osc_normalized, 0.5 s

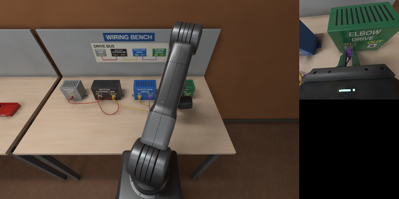R 575 -198 54, 76 -1 -66, 0 -100 1, 14. Base. Head 0 48. Camera -90 -1 777, 67 0 -74, 0 -100 0

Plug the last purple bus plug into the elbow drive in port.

[0.050, -0.002, -0.001, 0.001, -0.026, 0.010, 1.00, 0.000, 0.000, 0.000, 0.000, 0.000]
